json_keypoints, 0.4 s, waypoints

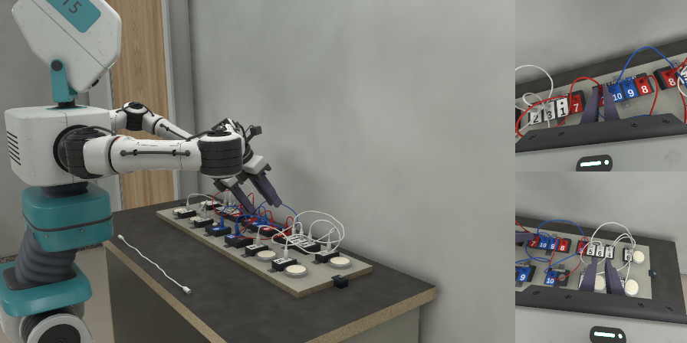R 554 -234 180, 58 -1 -82, 0 -100 2, 18. L 645 33 79, 57 -8 -82, -13 -99 0, 11. Base. Camera -234 -1322 554, 55 81 -21, 82 -56 -3
{"right": {"points": [484.7, -232.6, 277.8, 554.1, -215.1, 179.5, 554.0, -253.6, 180.1]}, "left": {"points": [576.8, 41.7, 177.7, 642.7, 17.4, 79.2, 646.7, 47.7, 79.1]}, "base": [0.0, 0.0, 0.000]}

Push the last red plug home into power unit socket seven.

{"right": {"points": [484.9, -232.8, 277.8, 554.3, -215.3, 179.6, 554.2, -253.8, 180.2]}, "left": {"points": [575.4, 41.9, 159.5, 642.0, 22.8, 60.9, 644.6, 42.7, 60.9]}}
